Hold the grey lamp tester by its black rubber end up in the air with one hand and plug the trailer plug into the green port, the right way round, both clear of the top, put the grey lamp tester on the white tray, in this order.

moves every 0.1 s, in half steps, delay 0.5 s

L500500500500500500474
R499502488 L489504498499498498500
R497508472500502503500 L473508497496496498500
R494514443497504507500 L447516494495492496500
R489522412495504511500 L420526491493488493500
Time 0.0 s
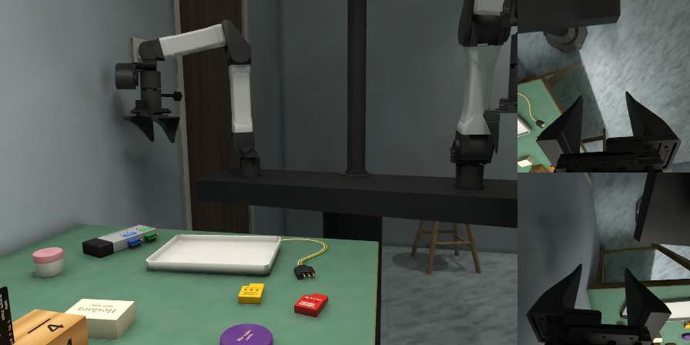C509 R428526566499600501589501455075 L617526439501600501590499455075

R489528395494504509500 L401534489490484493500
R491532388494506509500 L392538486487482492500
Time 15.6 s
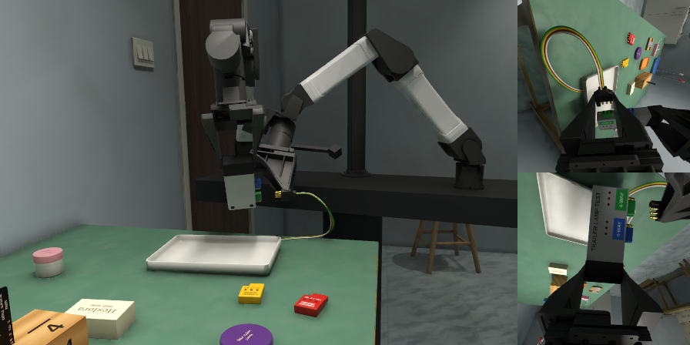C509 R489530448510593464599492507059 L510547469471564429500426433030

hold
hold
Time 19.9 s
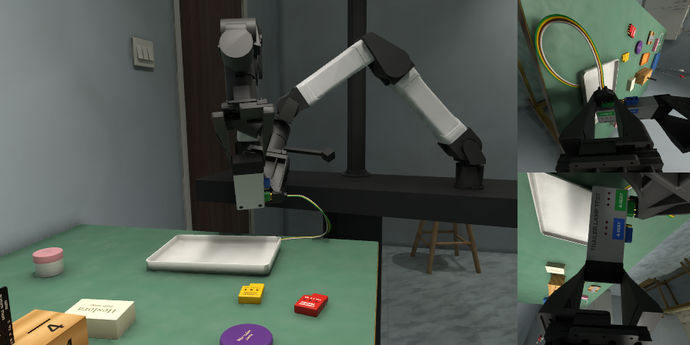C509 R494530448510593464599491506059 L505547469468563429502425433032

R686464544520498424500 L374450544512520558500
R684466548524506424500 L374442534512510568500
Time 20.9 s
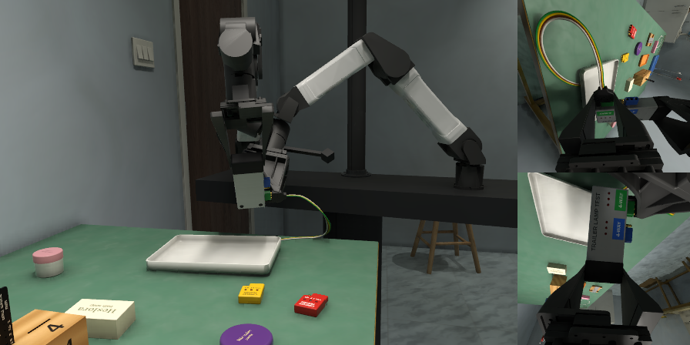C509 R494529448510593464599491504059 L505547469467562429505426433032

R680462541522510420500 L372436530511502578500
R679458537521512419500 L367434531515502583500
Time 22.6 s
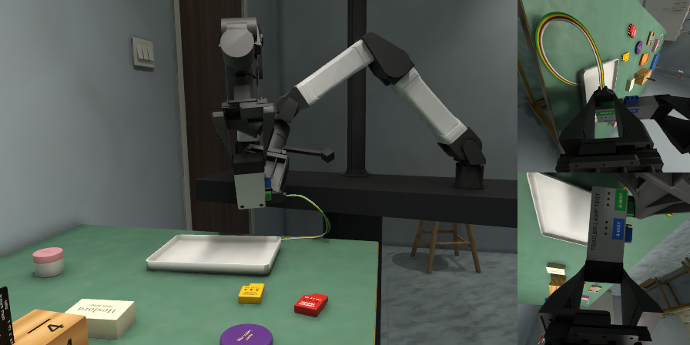C509 R495530448510593464599491505059 L505547469467563429503426433032

R632470523508498445500 L411470530510510545500
R605474513504498458500 L430480523510508535500
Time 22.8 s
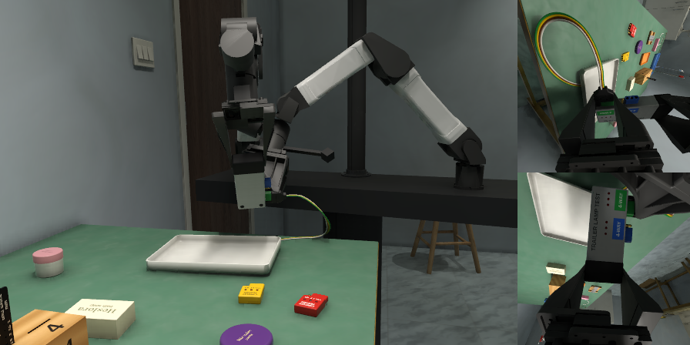C509 R495530448510593465599491506059 L505547469467563430501426433032

R578478506500496468500 L453488517506506523500
R553480502498496480500 L474498511504506512500
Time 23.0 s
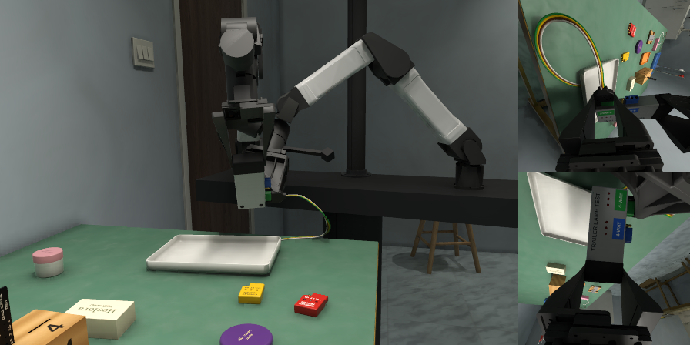C509 R495530448510593465599492505059 L505547469467563430501426433032

R527482496494494492500 L495506506503504500500
R497482492492494503500 L514512502500502490500
R476484490491494511500 L528514497498500484500
R491484491493494505500 L516508501499502488500
R515484494495494496500 L500504507500504497500
R514484495495496493500 L498504504502502499500
L498504504
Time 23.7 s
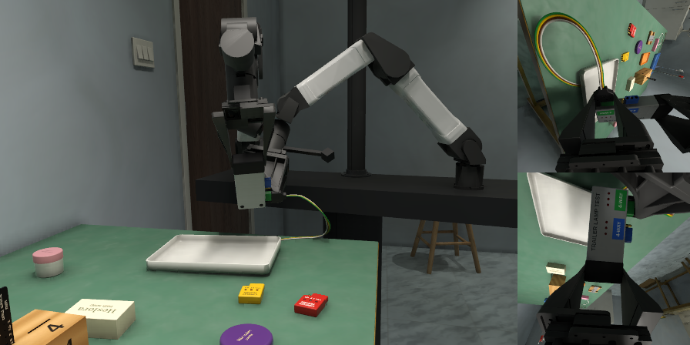C509 R493530448508593464600493505059 L506547469468563429501426433032

hold
hold
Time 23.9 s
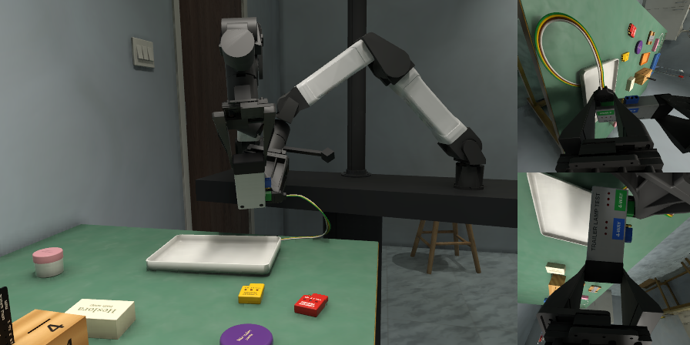C509 R493530448508593464600494505059 L506548469468563429501426433032

L498504504502502499523
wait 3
L499500508
L502496513
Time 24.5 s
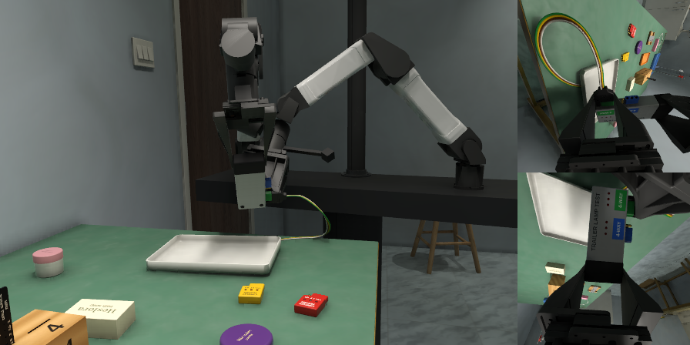C509 R494530448509593464600493506059 L506547469468563429501426433032

R507484495496496498500 L508486521
R506486498496492501500 L515474528
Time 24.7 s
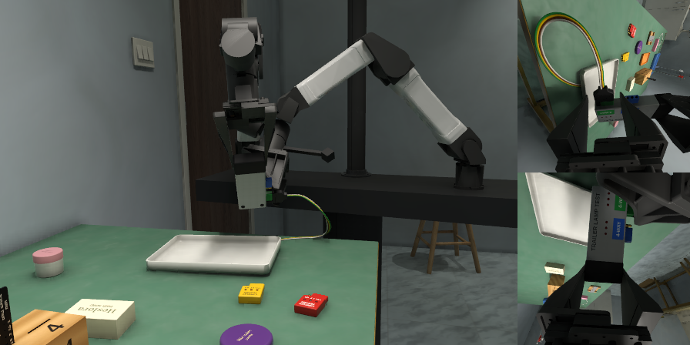C509 R494530448509593464600492506059 L506547469468563429501426433055

R506488501498486504500 L524468530
R501492504501478509500 L529470523500502503500
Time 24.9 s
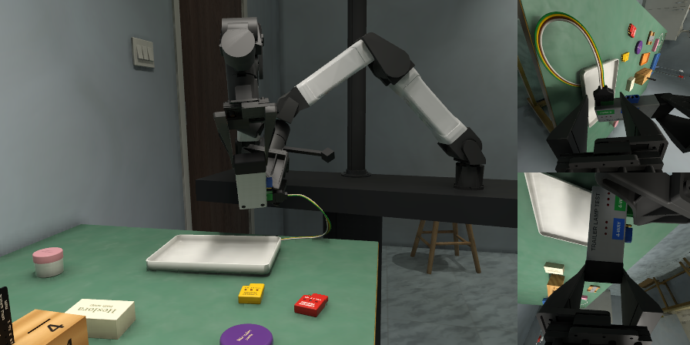C509 R494530448510593464600492506059 L506547469468563429501426433055

R499496508505470514500 L534480513
R497500507506466518500 L535488504497500502500
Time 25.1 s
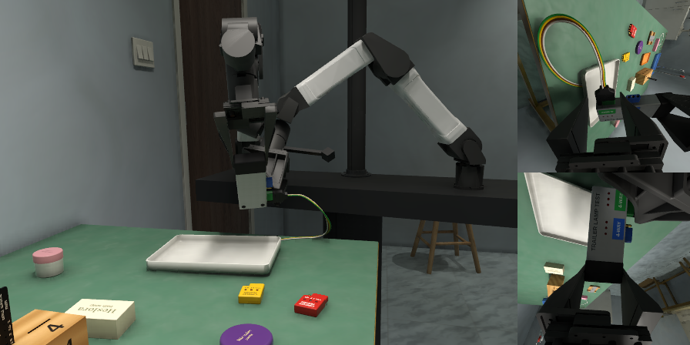C509 R494530448510593464599492506059 L506547470468564430500426433055

R497506507507464520500 L533494501
R496510508508464519500 L530496498498500504500
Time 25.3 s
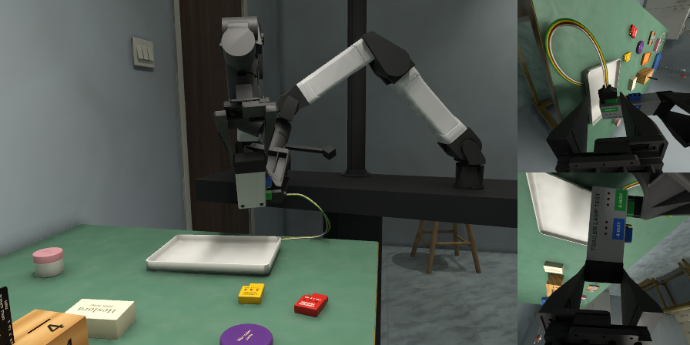C509 R494529448510593464599493509059 L508546473468564430499426432055

R496510508510464520500 L532496497
R495508506510464520500 L532496497496502505500
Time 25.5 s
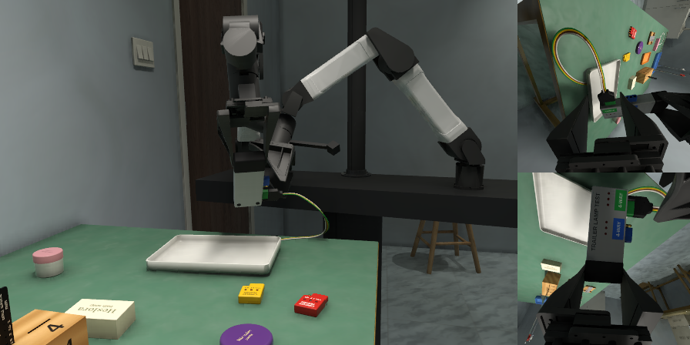C509 R494529449509594466599496516059 L510544475468564431499426432055

R498506504510464520500 L533500494
R497508502510464520500 L533502491
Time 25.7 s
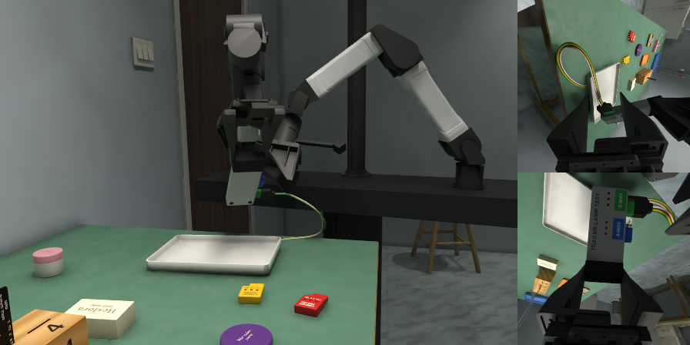C509 R493529450507595469596502528059 L514544475468564430498426433055

R497510500510464520500 L534502493
R496510501510462520500 L536502492
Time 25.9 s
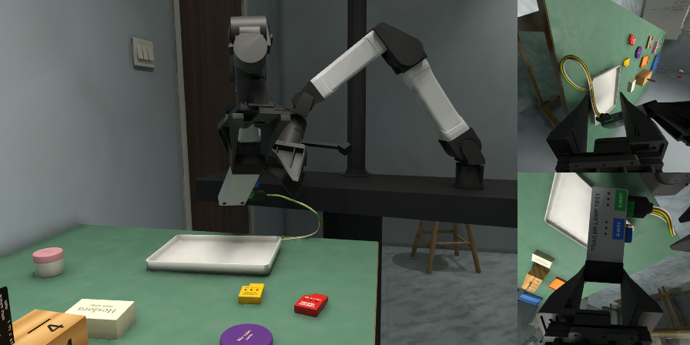C509 R493531451505596473592506539059 L517545475468564430499426433055

R494510499510462520500 L539502489497500502500
R494512499511464522500 L541502488
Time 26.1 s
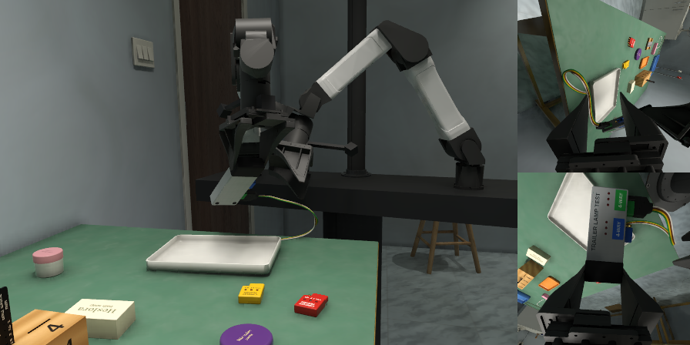C509 R492532452501597477586511550059 L520546474467563430499425433055

R493518497512464523500 L541504488
R495520493512464523500 L540506491498500504500
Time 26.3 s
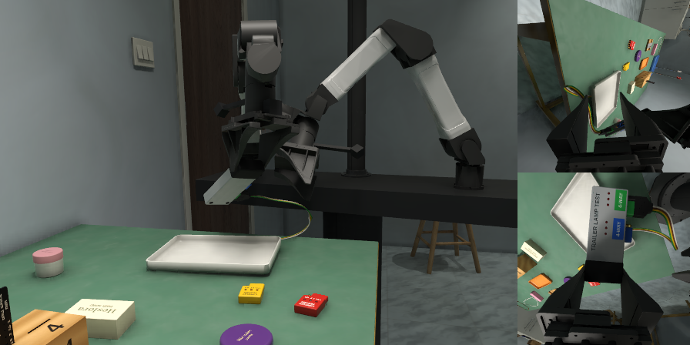C509 R492533452498598480578514561059 L524547474467563430499425434055

R495520493512462523500 L541506493
R497520492513462525500 L541506493
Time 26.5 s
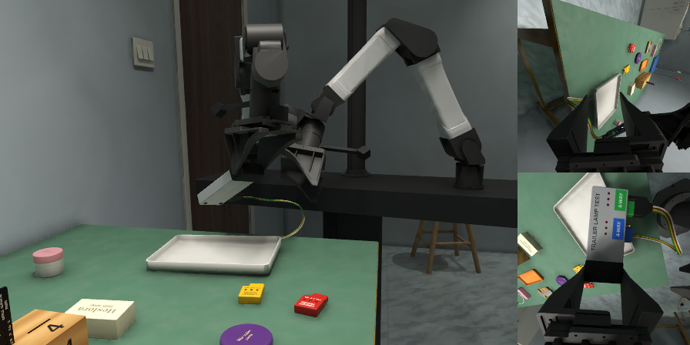C509 R492535452495598483569516570059 L527548473466563430499425434055

R497522492515464524500 L539504492
R496526491515464524500 L537506490
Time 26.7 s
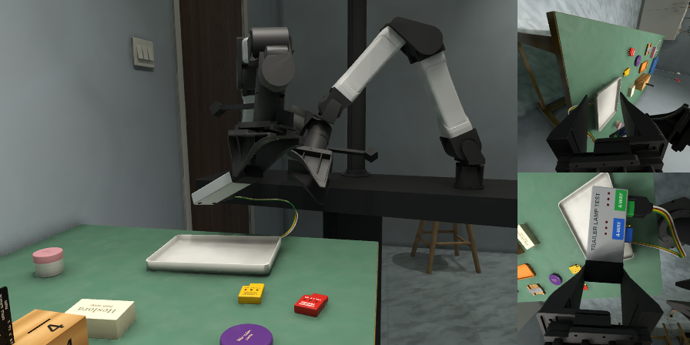C509 R492536452491598485560517578059 L531549472466562429499425434055

R497526490515464524500 L536506489
R497526490513464525500 L537504490
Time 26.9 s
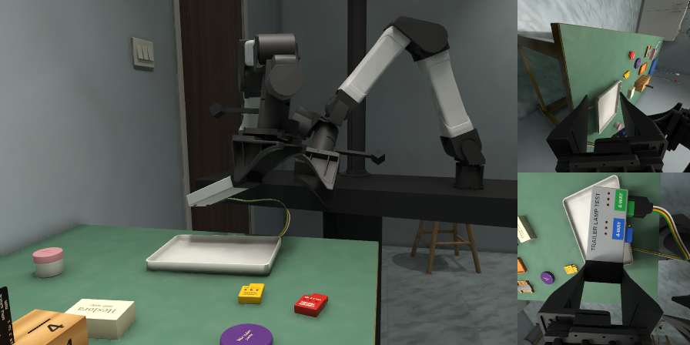C509 R492538451486598488549518586059 L535550472465562429499424434055

R497528490515464524500 L534502493
R496530488516464526500 L528500495
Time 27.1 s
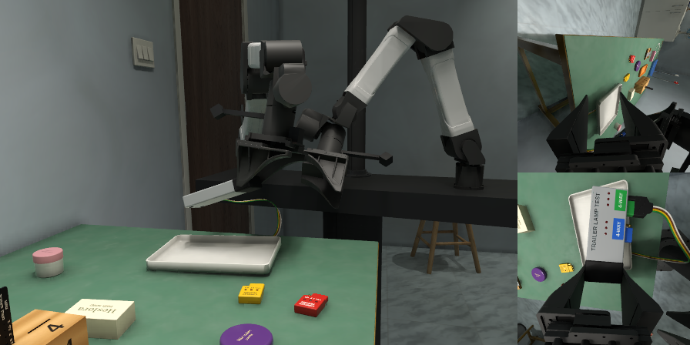C509 R492540450481598489537517592059 L539551471465562429499424435055

R496536488515468524500 L522500497
R497542490512474521500 L518498497
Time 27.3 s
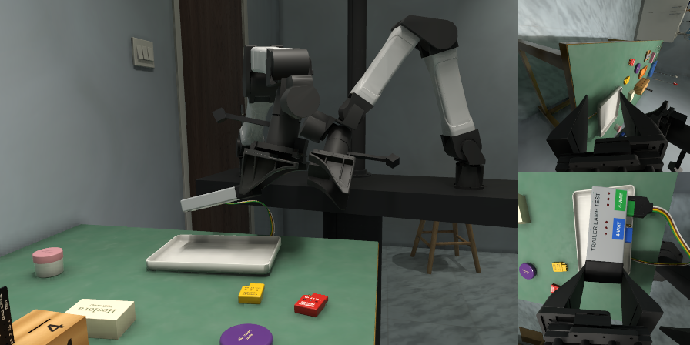C509 R492544449477597492525514596059 L543552471465561429500424435055

R497542492507482517500 L512498499501502502500
R495536493505490514500 L506498498
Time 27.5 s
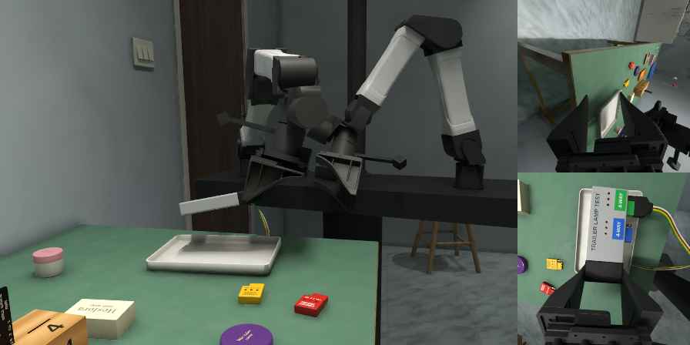C509 R492546448472596493513511599059 L546553470466561429500424435055

R495522496503494510500
R493510497 L502498499
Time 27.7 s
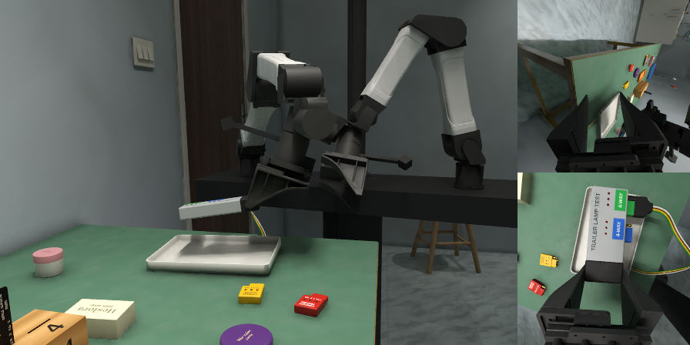C509 R493550447466594494501506600059 L549553469466561429500424435055

hold
hold
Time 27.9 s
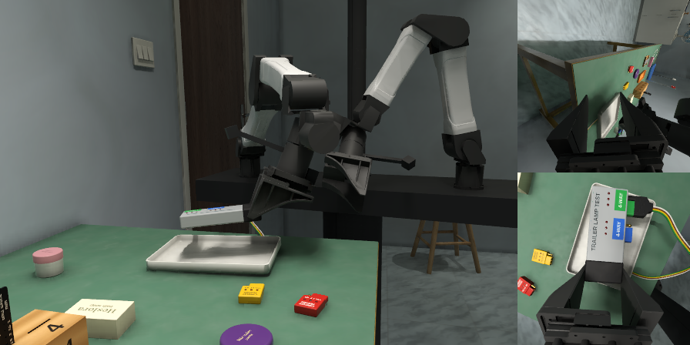C509 R493554446463593495493503600059 L550553469466561429500424435055

hold
R478510501504496509500
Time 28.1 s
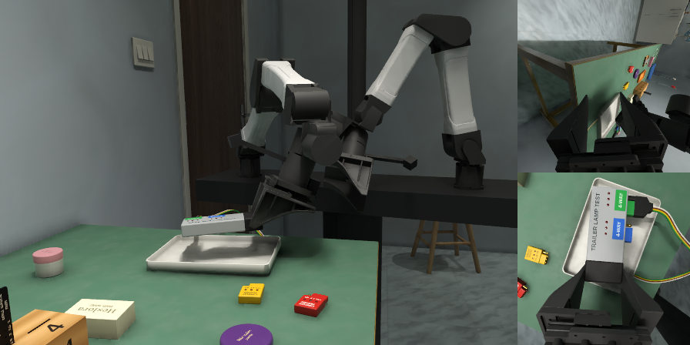C509 R493558446462592496491501600059 L551553469465561429499424435055

R466526504507496510500
R467534506507494510500
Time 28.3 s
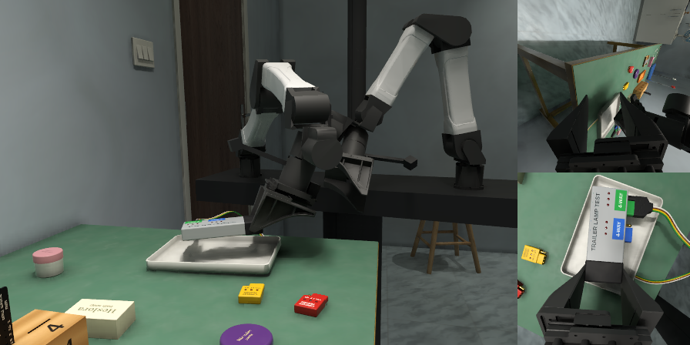C509 R493559446462592495491501600059 L551553469465561429500424435055

R471534504507496510500
R474530501
R479526498
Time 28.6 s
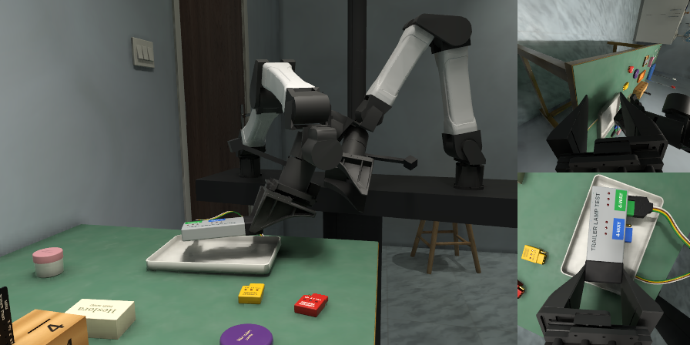C509 R493559446462592495491501600059 L551553469465561429500424435055

R483518497
R486512498
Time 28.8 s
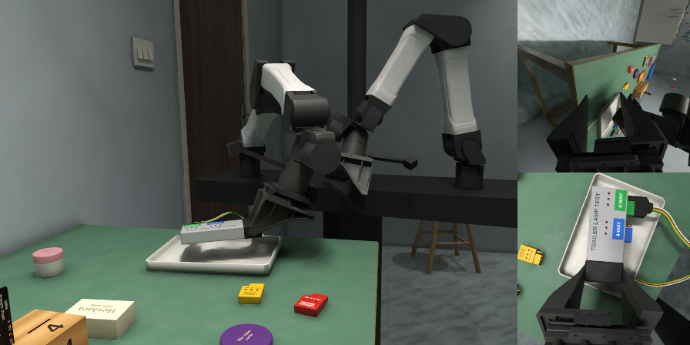C509 R492562446462592497490499599059 L551553469465561429500424435055

R486506500
hold
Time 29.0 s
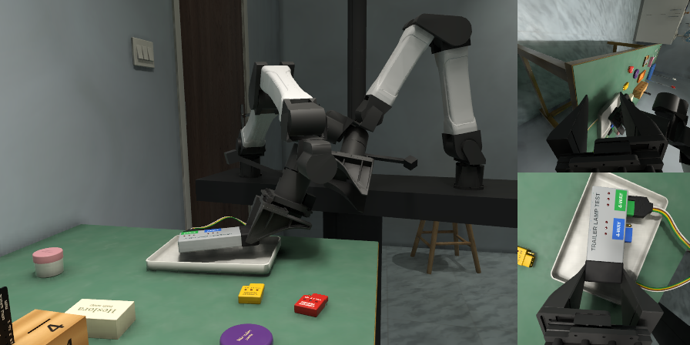C509 R490565447461592498488497599059 L551553469465561429500424435055

R484502499
hold
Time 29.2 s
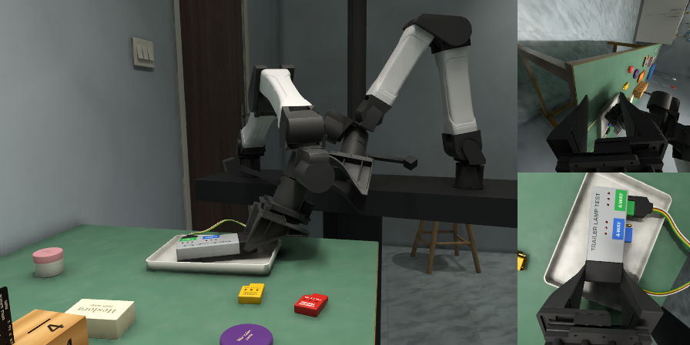C509 R489569447461592499489496599059 L551553469465561429500424435055

R489502498500498507510
hold
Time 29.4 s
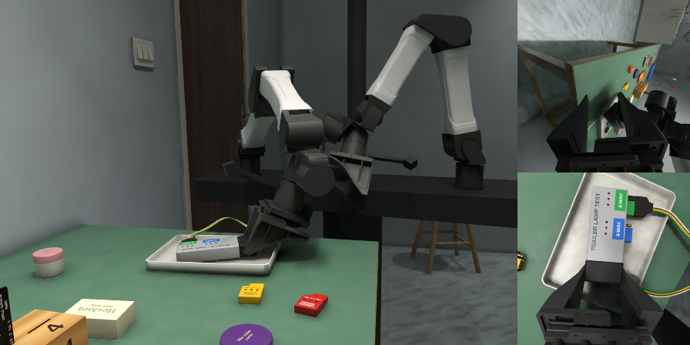C509 R490570447461592499489496599059 L551553469465561429500424435055

R487502499
hold
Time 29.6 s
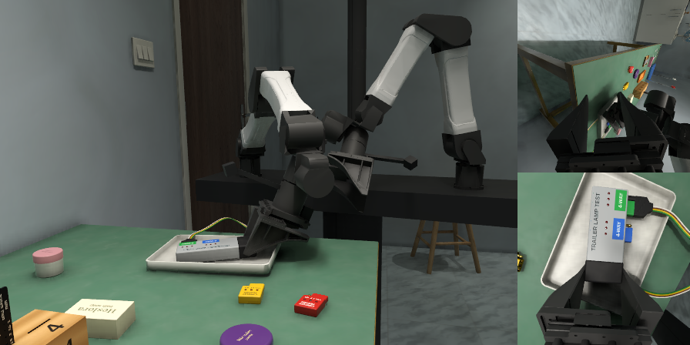C509 R489570447461592499489496599059 L551553469465561429500424435055

R491502501
R491494501
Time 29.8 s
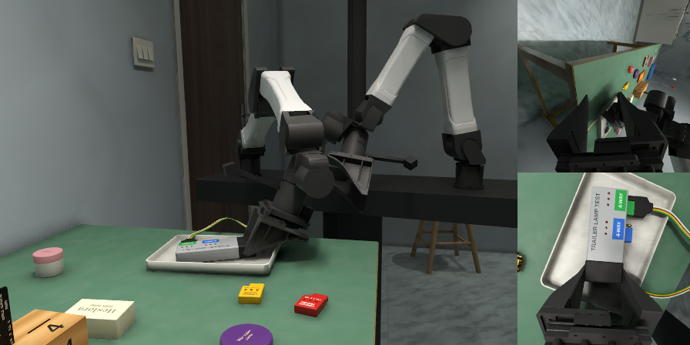C509 R489570447461592499488496599059 L551553469465561429500424435055

R494482502
R493458500
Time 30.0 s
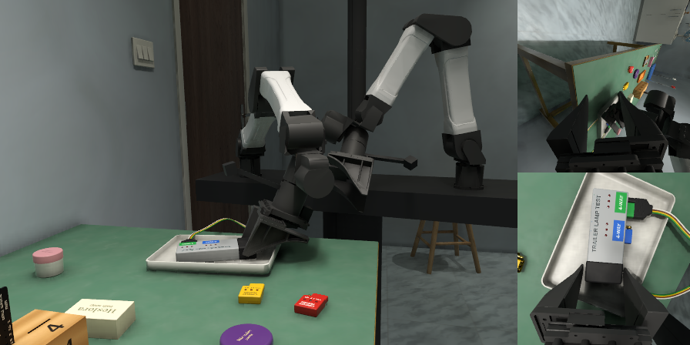C509 R489570447460592499488496599069 L551553469465561429500424435055

R492428496
R493400487
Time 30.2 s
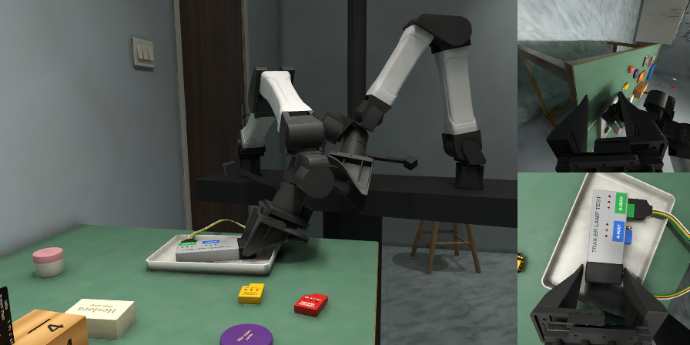C509 R489570447459591498488496599069 L551553469465561429500424435055

R494388485
R495400486
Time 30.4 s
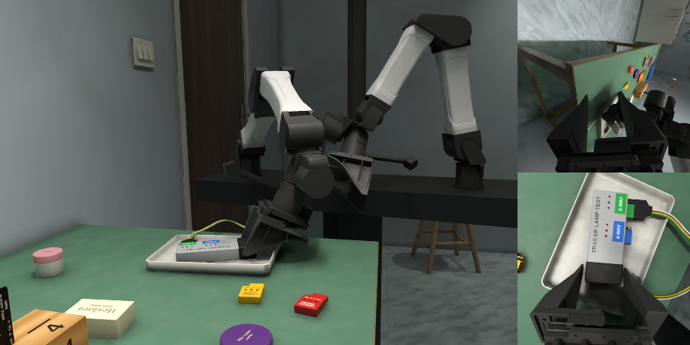C509 R489570447459591499488496599069 L551553469465561429500424435055

R496424491
R494450495
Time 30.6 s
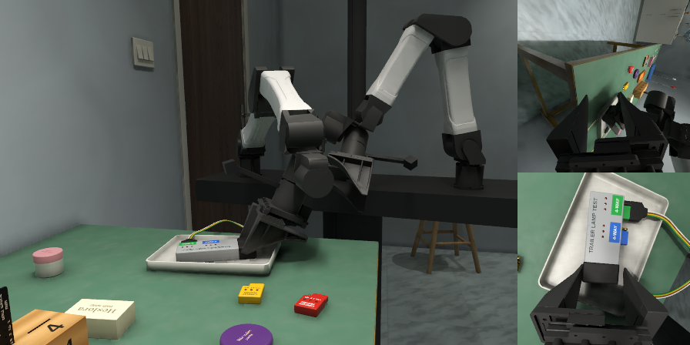C509 R488568448459591502488493599069 L551553469465561429500424435055

hold
hold
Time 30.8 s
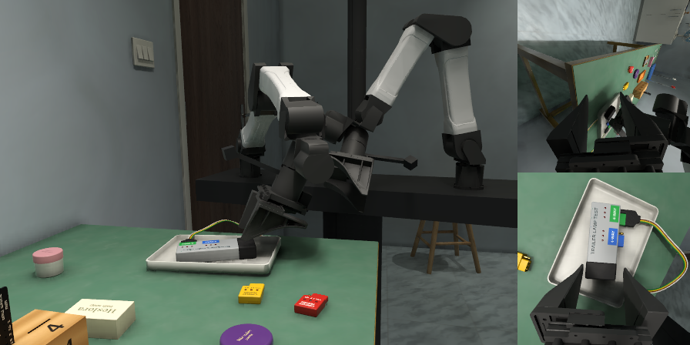C509 R488560448459591502488493599069 L551553469465561429500424435055

hold
hold
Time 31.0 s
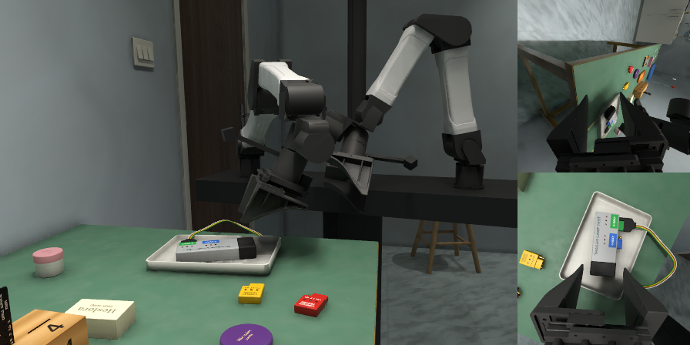C509 R488553447459591501488494599069 L551553469465561429500424435055

hold
hold
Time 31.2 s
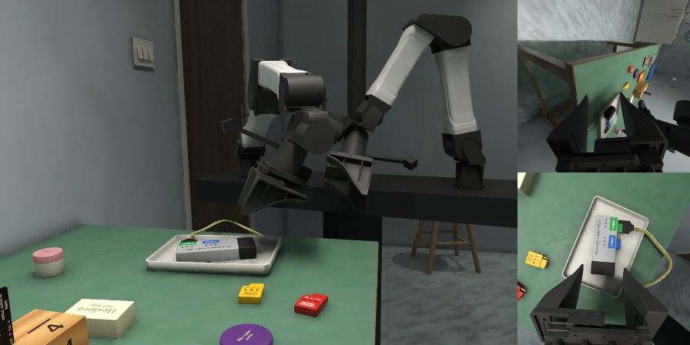C509 R488550447459591501488494599069 L551553469465561429500424435055

hold
hold
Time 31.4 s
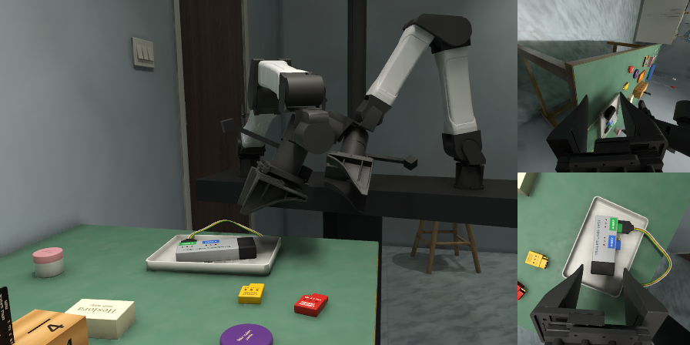C509 R488550447459591501488494599069 L551553469465561429500424435055

hold
hold
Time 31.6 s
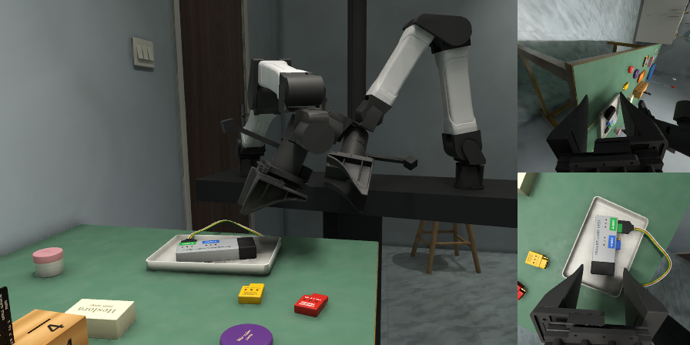C509 R488550447459591501488494599069 L551553469465561429500424435055

hold
hold
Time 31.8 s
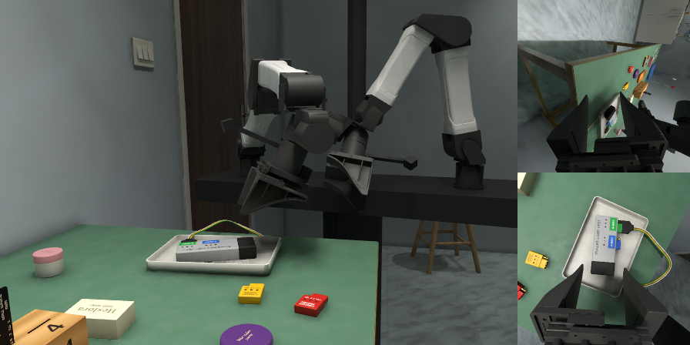C509 R488550447459591500488494599069 L551553469465561429500424435055

hold
hold
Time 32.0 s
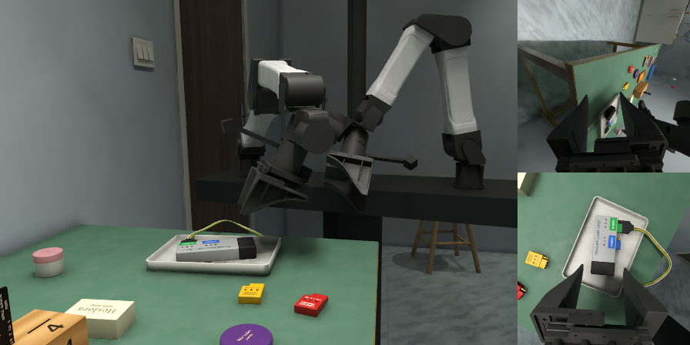C509 R488550447459591500488494599069 L551553469465561429500424435055

done
